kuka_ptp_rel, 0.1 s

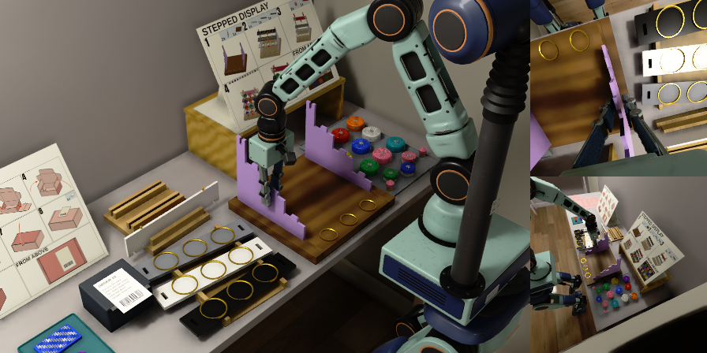R joints -10 26 11 114 -8 39 26, 450 142 105, 2 0 -100, -1 100 0, 20. Torso joints 344. Base. Camera -510 1113 1206, 56 -56 -61, -71 -70 -1

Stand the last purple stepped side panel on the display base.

PTP_REL {A1 0.19, A2 -0.98, A3 0.21, A4 -0.20, A5 0.32, A6 1.14, A7 -0.27}
